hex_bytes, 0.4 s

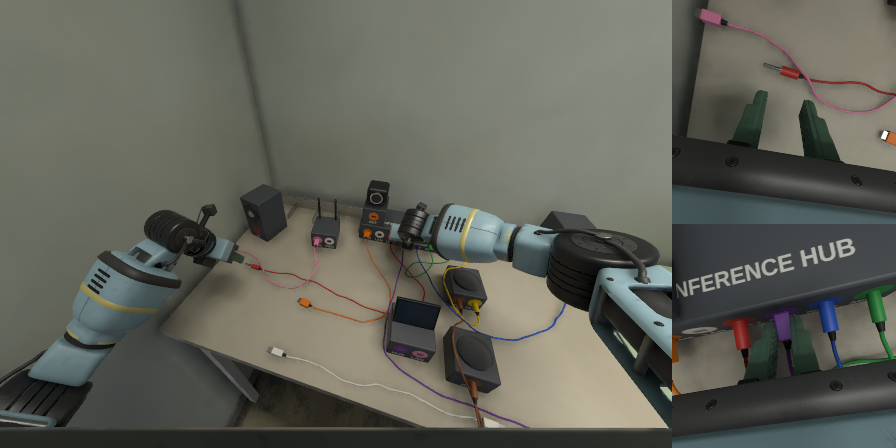R 236 542 549, 17 82 55, 96 0 -29, 15. L -289 478 421, 14 88 45, 96 -1 -29, 34. Base. Head 0 40. Camera 591, 0 64 76, 100 0 0

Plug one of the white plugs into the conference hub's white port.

8008008007FA7F67FDBAB800800800800800800B1B7FC802801800800
